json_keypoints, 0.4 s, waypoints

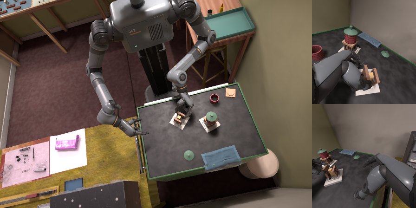R 511 -184 115, -12 69 -71, 98 18 1, 55, tips 17 -2 124, 28 94 125, 6 44 75, -13 40 67. L 492 58 79, 43 -58 -69, -61 -75 25, 28, tips 17 -14 124, 26 -73 125, 6 -45 64, -14 -43 56. Base. Camera 872 -15 1167, -41 -5 -91, 25 95 -17
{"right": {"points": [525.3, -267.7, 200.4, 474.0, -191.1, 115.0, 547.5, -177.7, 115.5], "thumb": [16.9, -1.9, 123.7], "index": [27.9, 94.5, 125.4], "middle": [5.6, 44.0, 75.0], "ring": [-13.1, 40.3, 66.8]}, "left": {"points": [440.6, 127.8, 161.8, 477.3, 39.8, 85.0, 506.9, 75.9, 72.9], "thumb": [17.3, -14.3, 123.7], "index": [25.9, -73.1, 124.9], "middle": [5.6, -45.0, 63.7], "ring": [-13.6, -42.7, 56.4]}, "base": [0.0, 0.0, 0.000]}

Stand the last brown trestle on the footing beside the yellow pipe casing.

{"right": {"points": [524.9, -267.5, 200.7, 473.7, -190.9, 115.3, 547.1, -177.5, 115.8], "thumb": [17.0, -2.2, 123.7], "index": [28.0, 93.8, 124.9], "middle": [5.6, 43.8, 75.6], "ring": [-13.1, 41.0, 66.9]}, "left": {"points": [441.0, 126.0, 155.5, 481.6, 45.4, 74.6, 502.4, 70.2, 67.1], "thumb": [19.1, -25.5, 122.6], "index": [24.9, -62.2, 122.9], "middle": [5.6, -45.1, 63.7], "ring": [-13.5, -42.8, 56.4]}, "base": [0.1, 0.0, 0.000]}
